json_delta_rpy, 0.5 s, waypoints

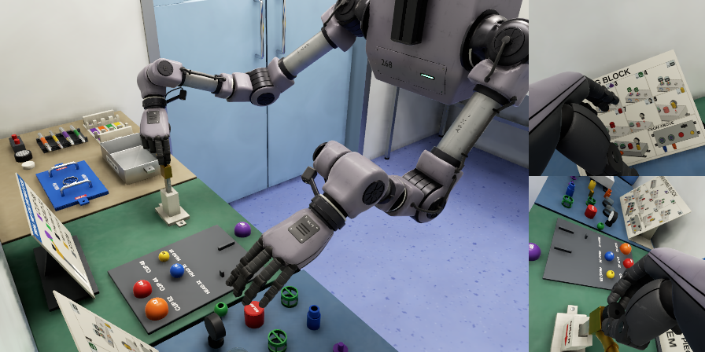R 546 -423 198, 0 0 -100, 43 90 0, 18, tips 15 30 124, 22 62 125, 5 64 125, -12 43 56, -28 41 51. L 646 209 286, 31 -24 -92, -95 -17 -28, 96, tips 15 12 123, 26 -105 124, 5 -106 125, -16 -106 122, -40 -102 103. Base. Camera 964 691 819, -48 -71 -51, -82 57 -1

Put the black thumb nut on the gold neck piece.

{"right": {"position": {"x": 1.1, "y": 2.1, "z": -0.9}, "rotation": {"roll": -0.5, "pitch": 0.1, "yaw": -50.0}, "grip": 0.20, "thumb": {"thumb_x": 0.5, "thumb_y": -0.5, "thumb_z": 0.0}, "index": {"index_x": 0.0, "index_y": 0.6, "index_z": 0.5}, "middle": {"middle_x": 0.0, "middle_y": 0.1, "middle_z": 0.0}, "ring": {"ring_x": 0.1, "ring_y": -1.5, "ring_z": 5.0}, "little": {"little_x": 0.6, "little_y": -1.4, "little_z": 4.5}}, "left": {"position": {"x": -0.2, "y": 0.0, "z": -0.1}}}
